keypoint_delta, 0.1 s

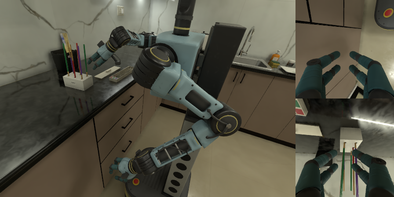R -265 278 753, -69 71 15, -21 0 -98, 32, tips 19 -24 131, 19 24 131, -19 25 131, -19 -24 131. L -88 655 378, -58 77 26, 71 64 -30, 20, tips 19 18 131, 19 -18 131, -19 -18 131, -19 18 131. Base. Camera 1283, 5 53 84, 100 -9 0

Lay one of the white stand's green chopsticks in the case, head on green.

R474509512494499485498495504t500504500i500496500m500496500r500504500 L500500500503503499497497501t500500500i500500500m500500500r500500500 B500500500
